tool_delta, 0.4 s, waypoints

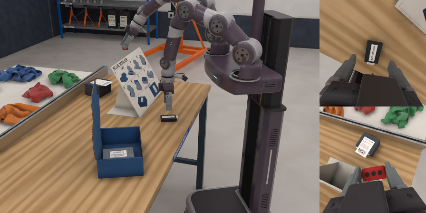R -217 540 2102, -54 83 -12, -22 0 98, 61. L 37 733 1667, 0 100 0, -10 1 99, 84. Base. Camera 821, 0 41 91, 100 1 0

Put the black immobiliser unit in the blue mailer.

R500499499500500500490 L499502573 B500500500
